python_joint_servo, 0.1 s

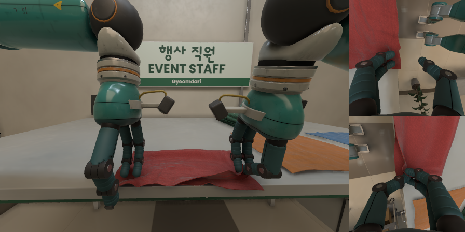R joints 83 58 -51 142 68 -106 94, 387 -136 829, 27 0 -96, 96 0 27, 0, tips 0 -1 141, 12 4 144, -12 5 144. L joints 109 57 -76 127 -84 84 -86, 354 81 832, -12 -1 -99, -99 0 12, 50, tips 0 34 146, 12 -33 147, -12 -33 147. Torso joints 376. Base. Head 0 9. Camera 187 0 958, 99 0 -15, 0 -100 0
right.servo_j([1.443, 1.011, -0.883, 2.474, 1.178, -1.842, 1.640])
right.gripper.move(0.000)
right.move_thumb(0.000, -0.001, 0.141)
right.move_index(0.012, 0.004, 0.144)
right.move_middle(-0.012, 0.005, 0.144)
left.servo_j([1.902, 0.990, -1.329, 2.220, -1.458, 1.469, -1.494])
left.gripper.move(0.050)
left.move_thumb(0.000, 0.034, 0.146)
left.move_index(0.012, -0.033, 0.147)
left.move_middle(-0.012, -0.033, 0.147)
torso.move(0.376)
base.move(0.000, 0.000, 0.000)
head.move(-0.001, 0.150)

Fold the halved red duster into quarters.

right.servo_j([1.466, 1.026, -0.918, 2.469, 1.196, -1.812, 1.651])
right.move_thumb(0.000, 0.015, 0.132)
right.move_index(0.012, -0.010, 0.137)
right.move_middle(-0.012, -0.010, 0.137)
left.servo_j([1.897, 0.992, -1.332, 2.243, -1.462, 1.465, -1.473])
left.move_index(0.012, -0.032, 0.147)
head.move(-0.003, 0.150)
